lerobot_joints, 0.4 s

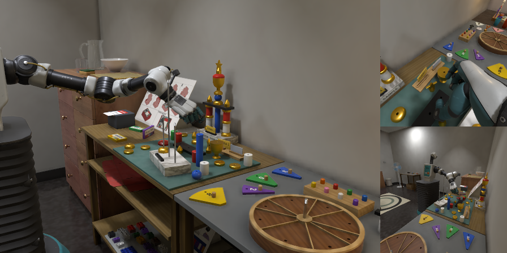R joints 158 113 62 -32 -70 16, -368 -738 868, 21 -47 -86, -93 -37 -3, 34, tips 15 13 109, 15 80 111, 6 44 74, -10 40 66, -21 39 60. Torso joints 184. Base. Camera -1496 -52 1210, 83 -49 -27, -51 -86 0
{"j1.pos": 158.2, "j2.pos": 113.2, "j3.pos": 62.4, "j4.pos": -31.9, "j5.pos": -69.5, "j6.pos": 15.8, "grip.pos": 35, "thumb_x.pos": 15.5, "thumb_y.pos": 13.1, "thumb_z.pos": 108.8, "index_x.pos": 15.4, "index_y.pos": 80.1, "index_z.pos": 110.6, "middle_x.pos": 5.9, "middle_y.pos": 43.5, "middle_z.pos": 74.0, "ring_x.pos": -10.0, "ring_y.pos": 39.9, "ring_z.pos": 66.2, "little_x.pos": -21.1, "little_y.pos": 38.9, "little_z.pos": 59.8, "t1.pos": 183.6, "forward.pos": 0.0, "left.pos": 0.0, "turn_left.pos": 0.0}

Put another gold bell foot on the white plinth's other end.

{"j1.pos": 163.1, "j2.pos": 112.7, "j3.pos": 56.8, "j4.pos": -23.1, "j5.pos": -67.5, "j6.pos": 1.1, "grip.pos": 35, "thumb_x.pos": 16.2, "thumb_y.pos": 12.5, "thumb_z.pos": 109.6, "index_x.pos": 15.7, "index_y.pos": 80.3, "index_z.pos": 110.8, "middle_x.pos": 6.0, "middle_y.pos": 43.6, "middle_z.pos": 73.7, "ring_x.pos": -10.1, "ring_y.pos": 39.9, "ring_z.pos": 66.2, "little_x.pos": -21.6, "little_y.pos": 38.9, "little_z.pos": 59.9, "t1.pos": 183.5, "forward.pos": 0.3, "left.pos": -0.1, "turn_left.pos": 0.0}
